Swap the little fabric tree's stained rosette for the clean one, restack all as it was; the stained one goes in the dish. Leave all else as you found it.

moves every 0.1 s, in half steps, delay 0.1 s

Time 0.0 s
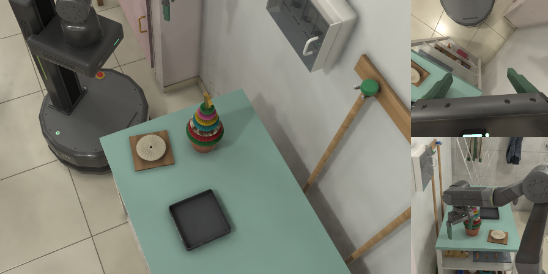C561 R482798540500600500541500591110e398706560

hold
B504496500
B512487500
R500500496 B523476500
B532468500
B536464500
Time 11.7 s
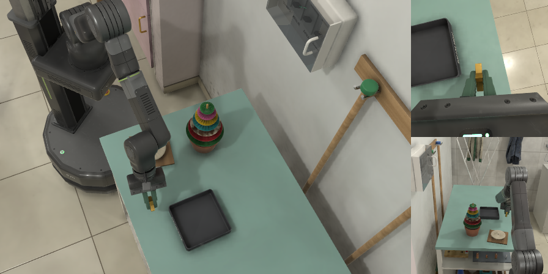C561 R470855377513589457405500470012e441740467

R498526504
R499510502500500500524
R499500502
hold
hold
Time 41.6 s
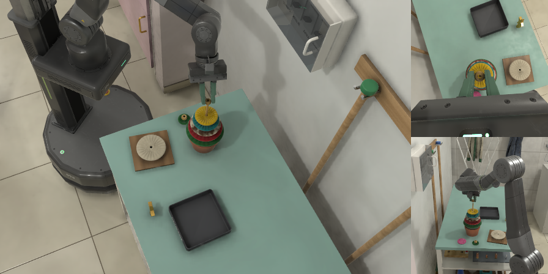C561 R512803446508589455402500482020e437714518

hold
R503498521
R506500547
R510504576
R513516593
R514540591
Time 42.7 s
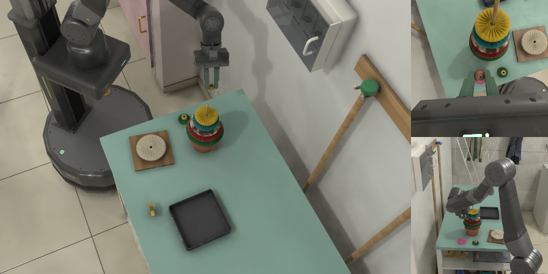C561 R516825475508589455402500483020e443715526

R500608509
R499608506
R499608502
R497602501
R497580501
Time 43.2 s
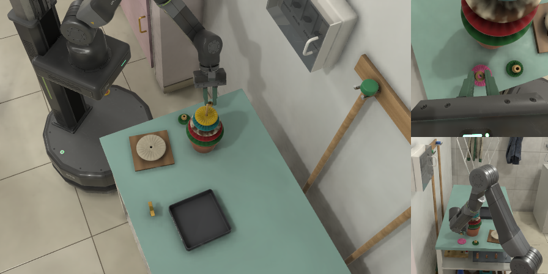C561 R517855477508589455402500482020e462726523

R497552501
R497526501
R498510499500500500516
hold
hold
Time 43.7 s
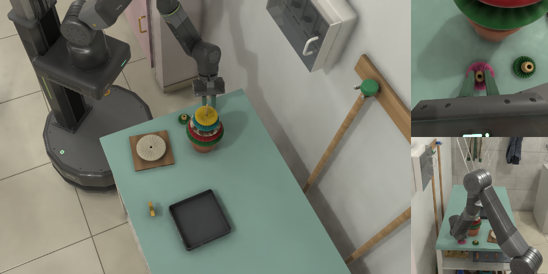C561 R517865477508589455402500482020e470734520

hold
hold
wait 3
R497480501
R497456501500500500540
R498428499500500500540
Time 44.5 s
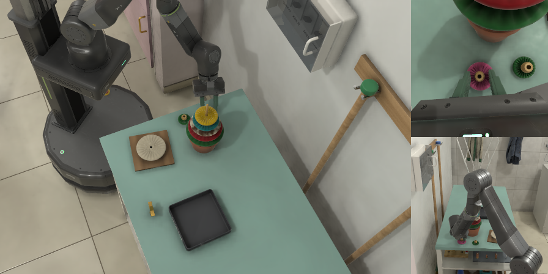C561 R517864477508589455402500482036e470733520

R499410497500500500540
R497398496500500500540
R497394496500500500540
R496396494500500500523
R496396489
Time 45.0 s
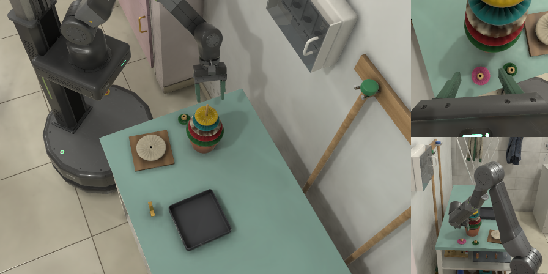C561 R516840476509589455402500482076e453721525

R496396485
R496396480
R493400472
R492406463
R490426448
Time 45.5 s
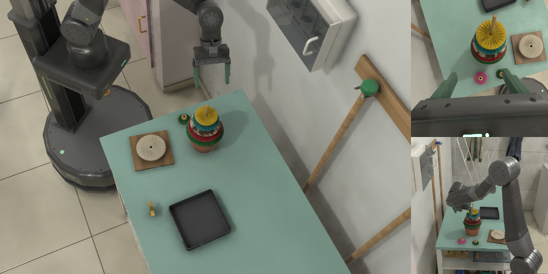C561 R516812472509589456402500482091e437713526

R488450434
R486478418
R486496411
R487508427
R490510451
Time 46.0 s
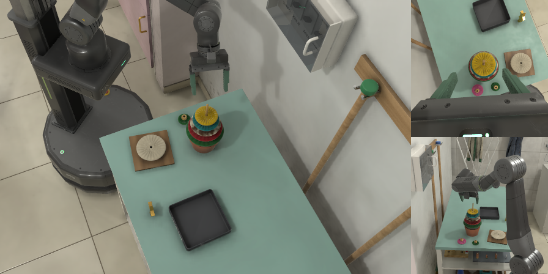C561 R513801452508589456402500482091e435713521

R495506478
hold
hold
hold
R497498501
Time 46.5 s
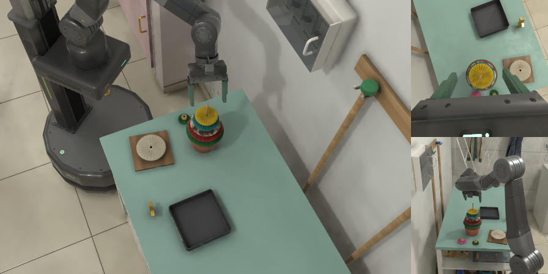C561 R512803446508589455402500482091e437714518

R497506501
R497516501
R497534501
R497552501
R497564501
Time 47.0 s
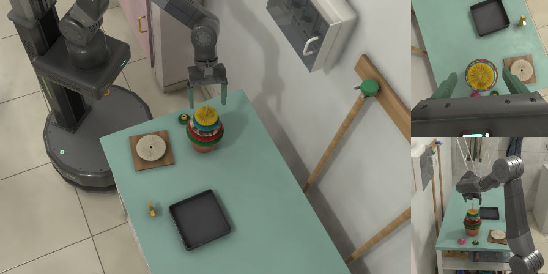C561 R512808446509589455402500482091e438714517

R499566502
R499556502
R497538501
R497520501
R497510501
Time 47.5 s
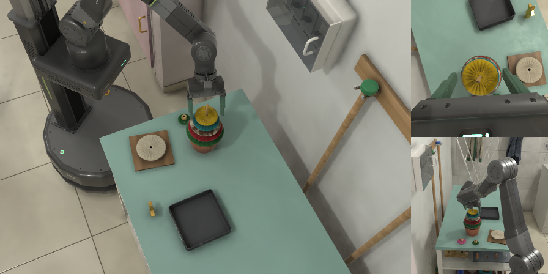C561 R512823446508589455402500482091e445718514

hold
hold
R499498502500502500469
hold
R499498502500500500500
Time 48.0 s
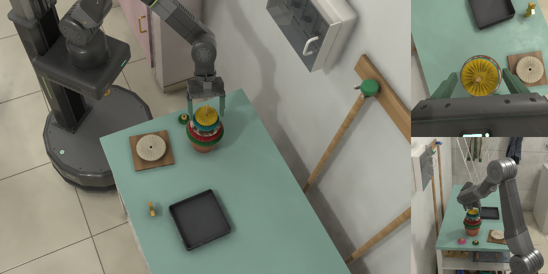C561 R512823446508589455402500483091e445718514

R497498501
hold
hold
hold
hold
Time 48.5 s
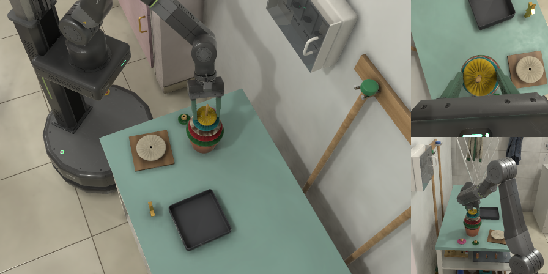C561 R512823446508589455402500482064e445718514

hold
hold
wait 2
R497480501
R497456501
R499430502
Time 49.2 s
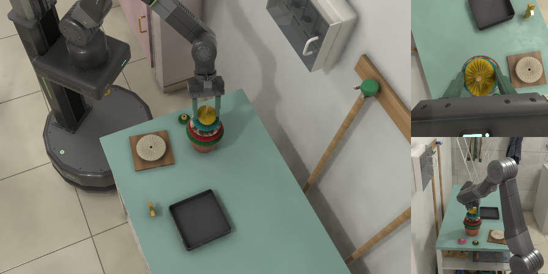C561 R512821446508589455402500482060e445718514

R499418502
R497426501
R497446501
R500472500
hold
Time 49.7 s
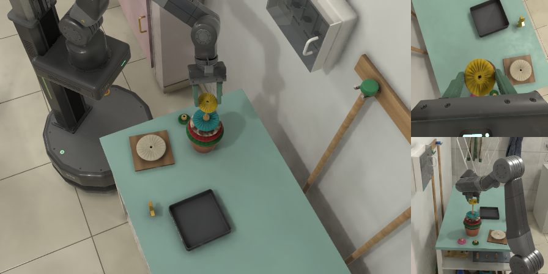C561 R512804446508589455402500482060e437714517

hold
R497498501
R500498504
R513498515500496500500
R529498532500492500500
R550500553500488500500
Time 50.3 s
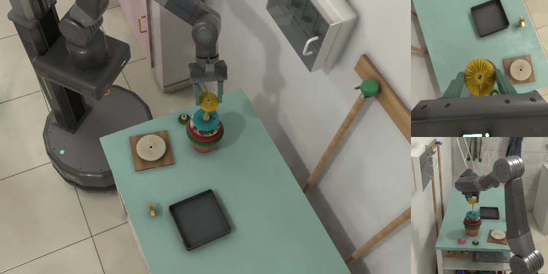C561 R513803447509589456402500481060e437714518

R564504569500484500500
R571518574500482500500
R568534571500482500500
R559556562501482498500
R548574552501480498500
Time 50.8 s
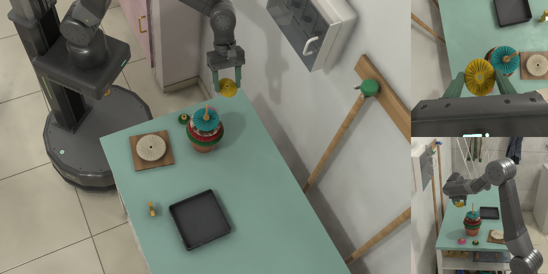C561 R530807464514589457405499468060e445716523

R536590540500480500500
R526598528500482500500
R517602519501482498500
R511602514501480498500
R505604509501480498500
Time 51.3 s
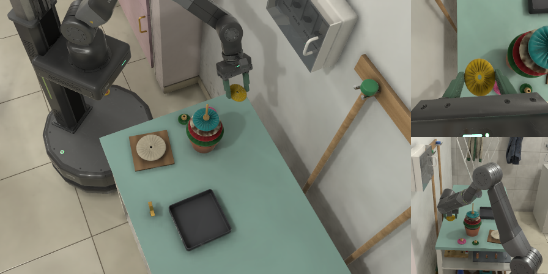C561 R540832474522589460412500452060e459724523

R503604504501482498500
R501604503500482500500
R499598502500482500500
R497576501501488498500
R497550501501494498500
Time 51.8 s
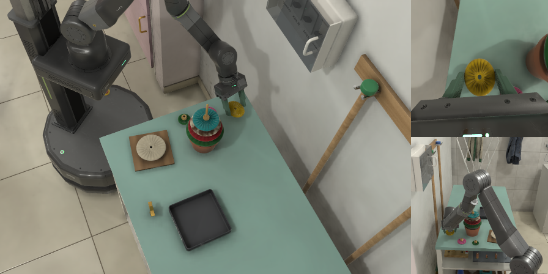C561 R541860476528589464422499437060e473736519

R497526501
R498510499500500500530
hold
hold
hold
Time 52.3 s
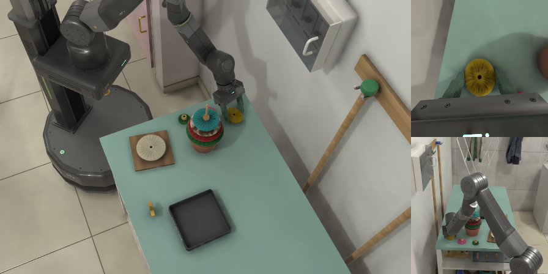C561 R541868476529589466424500435060e476740516

hold
hold
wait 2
R498476499500504500500
R498450499500508500500
R496422498498512499500
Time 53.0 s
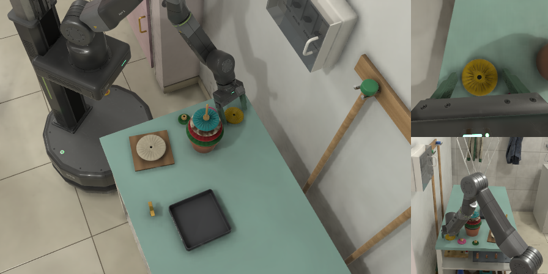C561 R541866476529589465423500436090e476739517

R494402499500516500460
R493390497500518500460
R490386493500518500460
R489388490500518500460
R486388489500518500473
